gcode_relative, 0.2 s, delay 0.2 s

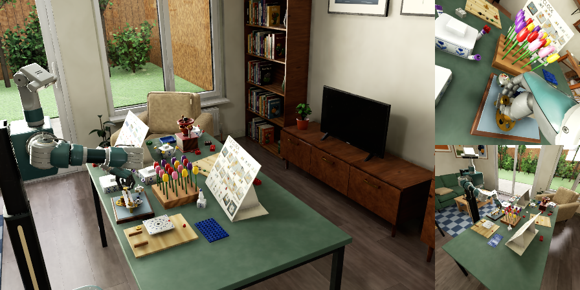R 395 87 843, -1 1 -100, 96 -29 -1, 20, tips 14 28 124, 24 64 125, 7 63 124, -9 40 61, -21 40 55. Base. Camera 90 -1713 1787, 39 84 -38, 90 -43 -4

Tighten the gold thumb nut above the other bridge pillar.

G91 G1 X-0.9 Y0.0 Z-0.1 A0.3 B0.0 C24.1 S18.3
